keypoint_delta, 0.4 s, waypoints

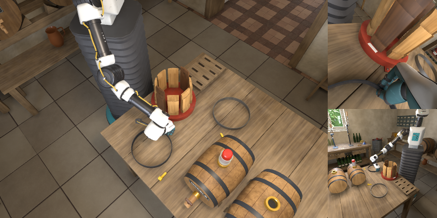R -56 1135 546, -3 100 -4, 51 5 86, 0, tips 15 38 125, 21 51 126, 4 51 125, -13 49 122, -27 51 110. Base. Camera 1909, -4 85 52, 100 5 0

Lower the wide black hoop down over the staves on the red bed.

R512489521476489460476497459t504534483i498480491m500492496r500498500l500498500 B500500500
